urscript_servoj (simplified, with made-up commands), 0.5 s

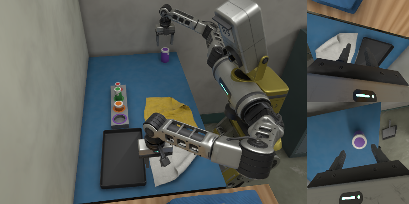R joints 105 108 -86 79 -98 107 -121, 207 -666 915, 0 1 -100, -100 -1 0, 77. L joints 127 46 -123 101 -64 79 -48, 443 220 939, 0 -5 -100, 100 -6 0, 42. Torso joints 307. Base. Camera 555 768 1724, -14 -74 -66, -98 19 0
right: servoj([1.8242, 1.8880, -1.5003, 1.3834, -1.7052, 1.8663, -2.1082])
right: rq_move(76)
left: servoj([2.2170, 0.7966, -2.1527, 1.7611, -1.1138, 1.3780, -0.8357])
left: rq_move(158)
set_torso([0.307])
set_base([0.000, 0.000, 0.0000])

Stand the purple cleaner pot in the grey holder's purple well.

right: servoj([1.7960, 1.9143, -1.5313, 1.3770, -1.6988, 1.8047, -2.1272])
